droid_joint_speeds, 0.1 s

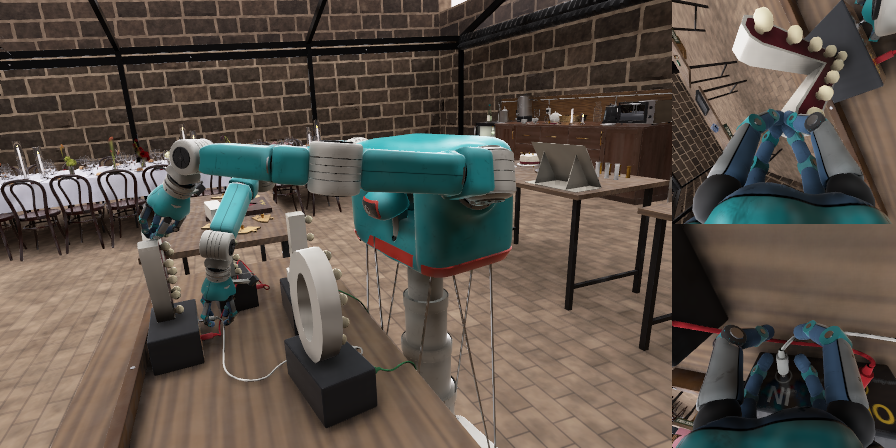R joints 91 24 -107 66 95 -67 22, 548 -142 40, 9 -21 -97, 79 61 -6, 36, tips 0 -23 123, 23 0 123, 0 26 121, -27 0 124. L joints 101 18 -74 46 -87 55 -128, 661 -60 311, 47 -45 -76, -88 -15 -46, 0, tips 0 6 123, 6 0 123, 0 -7 123, -3 0 122. Torso joints 454. Base. Camera 646 900 546, -38 -88 -27, -91 41 -8

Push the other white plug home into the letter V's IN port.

[0.01, 0.03, 0.00, 0.06, -0.01, 0.00, 0.04, 0.73, 0.000, 0.000, 0.000, -0.010, 0.000, -0.001, 0.000, 0.000, 0.000, 0.027, 0.000, 0.004, 0.00, 0.00, 0.00, 0.00, 0.00, 0.00, 0.00, 1.00, 0.000, 0.000, 0.000, 0.000, 0.000, 0.000, 0.000, 0.000, 0.000, 0.000, 0.000, 0.000, 0.000, 0.000, 0.000, 0.00]
